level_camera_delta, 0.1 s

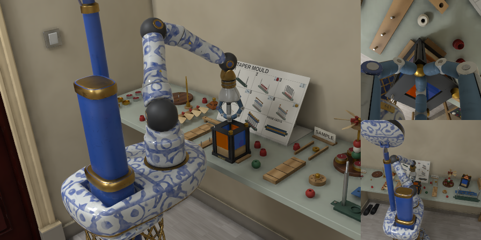R 147 761 1615, 1 100 0, 76 -1 -65, 12, tips 0 -16 132, 11 7 132, -12 7 132. Base. Camera 891, -3 42 91, 100 8 0

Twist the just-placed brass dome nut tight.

R500500502501541499488t500513491i484490486m517489485 B500500500
